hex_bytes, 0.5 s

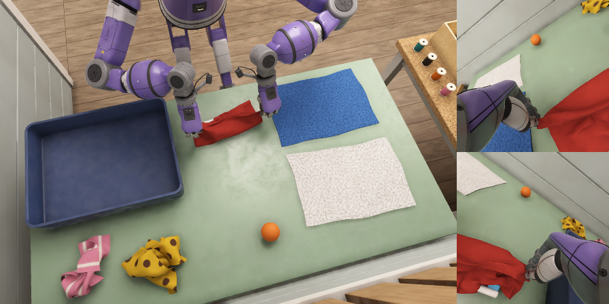R -105 960 467, -2 99 14, 17 14 -97, 0, tips 17 40 125, 22 52 126, 8 49 125, -12 47 121. L 131 973 543, -6 99 13, -41 -15 90, 0, tips 14 -43 124, 22 -51 126, 6 -46 125, -12 -47 122. Base. Camera 1040, 1 93 37, 100 -1 0

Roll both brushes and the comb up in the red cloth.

7F0A187679B77F779FFFF80080080080080080080080080080080080085F64F7B76387D48D9FE7800800800800800800800800800800800800800800800
